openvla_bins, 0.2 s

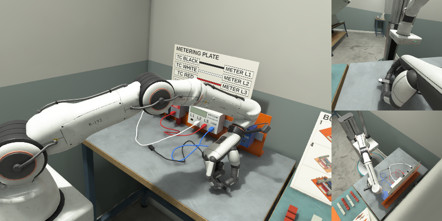R 200 271 839, 7 100 2, -94 7 -33, 0, tips 25 51 154, 27 80 157, 9 64 89, -14 61 80, -31 59 72. Base. Camera 596, 8 -90 -42

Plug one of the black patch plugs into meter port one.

114 132 124 126 146 134 0 128 128 128 128 128 128 128 128 128 128 128 128 128 128 128 128 128 128
